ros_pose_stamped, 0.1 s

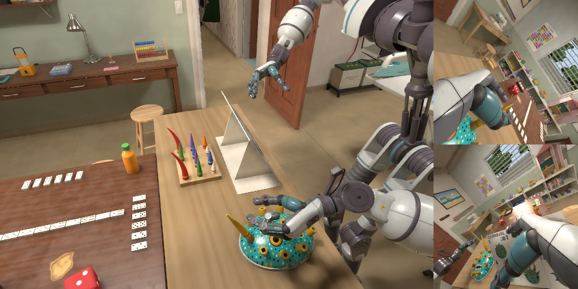R 382 -282 1076, -1 91 -42, 100 2 1, 119, tips 21 -14 152, 30 130 154, 6 130 154. L 599 233 977, 77 -61 -17, -57 -79 24, 16, tips 21 -33 153, 23 -83 155, 9 -54 92. Base. Camera 763 661 1541, -12 -79 -60, -98 18 -4
right_pose: {position: {x: 0.3816, y: -0.2818, z: 1.0765}, orientation: {x: -0.590, y: -0.603, z: -0.378, w: 0.382}}
right_gripper: {position: 0.1190}
right_thumb: {thumb_x: 0.0214, thumb_y: -0.0135, thumb_z: 0.1519}
right_index: {index_x: 0.0299, index_y: 0.1297, index_z: 0.1536}
right_middle: {middle_x: 0.0058, middle_y: 0.1303, middle_z: 0.1545}
left_pose: {position: {x: 0.5987, y: 0.2334, z: 0.9770}, orientation: {x: 0.749, y: -0.161, z: 0.577, w: 0.283}}
left_gripper: {position: 0.0159}
left_thumb: {thumb_x: 0.0214, thumb_y: -0.0327, thumb_z: 0.1529}
left_index: {index_x: 0.0227, index_y: -0.0835, index_z: 0.1547}
left_middle: {middle_x: 0.0089, middle_y: -0.0543, middle_z: 0.0923}
base: {forward: 0.0000, left: 0.0000, turn_left: 0.000}

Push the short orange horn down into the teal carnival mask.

right_pose: {position: {x: 0.3820, y: -0.2825, z: 1.0765}, orientation: {x: -0.590, y: -0.603, z: -0.378, w: 0.382}}
right_thumb: {thumb_x: 0.0213, thumb_y: -0.0134, thumb_z: 0.1520}
right_index: {index_x: 0.0300, index_y: 0.1295, index_z: 0.1536}
right_middle: {middle_x: 0.0057, middle_y: 0.1302, middle_z: 0.1545}
left_pose: {position: {x: 0.6202, y: 0.1965, z: 0.9881}, orientation: {x: 0.735, y: -0.244, z: 0.559, w: 0.297}}
left_gripper: {position: 0.0099}
left_thumb: {thumb_x: 0.0219, thumb_y: -0.0349, thumb_z: 0.1525}
left_index: {index_x: 0.0233, index_y: -0.0804, index_z: 0.1541}
left_middle: {middle_x: 0.0089, middle_y: -0.0544, middle_z: 0.0925}
